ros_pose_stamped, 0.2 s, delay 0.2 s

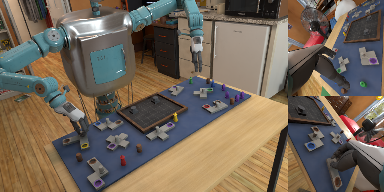R 476 -320 818, 0 0 -100, 92 40 0, 6, tips 15 37 124, 24 59 125, 7 57 125. L 499 307 917, 0 0 -100, -80 60 0, 96, tips 15 12 123, 21 -106 124, 4 -106 125. Base. Camera 1234 -482 1341, -74 47 -48, 58 81 -11
right_pose: {position: {x: 0.4755, y: -0.3197, z: 0.8180}, orientation: {x: -0.548, y: -0.837, z: -0.001, w: 0.002}}
right_gripper: {position: 0.0060}
right_thumb: {thumb_x: 0.0154, thumb_y: 0.0370, thumb_z: 0.1237}
right_index: {index_x: 0.0235, index_y: 0.0590, index_z: 0.1248}
right_middle: {middle_x: 0.0065, middle_y: 0.0568, middle_z: 0.1245}
left_pose: {position: {x: 0.4985, y: 0.3068, z: 0.9168}, orientation: {x: -0.445, y: 0.896, z: 0.000, w: 0.002}}
left_gripper: {position: 0.0960}
left_thumb: {thumb_x: 0.0151, thumb_y: 0.0120, thumb_z: 0.1231}
left_index: {index_x: 0.0212, index_y: -0.1057, index_z: 0.1242}
left_middle: {middle_x: 0.0041, middle_y: -0.1062, middle_z: 0.1253}
base: {forward: 0.0000, left: 0.0000, turn_left: 0.000}

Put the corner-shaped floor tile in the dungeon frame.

right_pose: {position: {x: 0.4733, y: -0.2902, z: 0.8581}, orientation: {x: -0.542, y: -0.840, z: 0.000, w: 0.002}}
right_gripper: {position: 0.0000}
right_thumb: {thumb_x: 0.0162, thumb_y: 0.0456, thumb_z: 0.1207}
right_index: {index_x: 0.0226, index_y: 0.0531, index_z: 0.1239}
right_middle: {middle_x: 0.0063, middle_y: 0.0535, middle_z: 0.1230}
left_pose: {position: {x: 0.4984, y: 0.3067, z: 0.9168}, orientation: {x: -0.445, y: 0.896, z: 0.000, w: 0.002}}
left_thumb: {thumb_x: 0.0151, thumb_y: 0.0119, thumb_z: 0.1231}
left_index: {index_x: 0.0212, index_y: -0.1056, index_z: 0.1243}
left_middle: {middle_x: 0.0041, middle_y: -0.1061, middle_z: 0.1253}
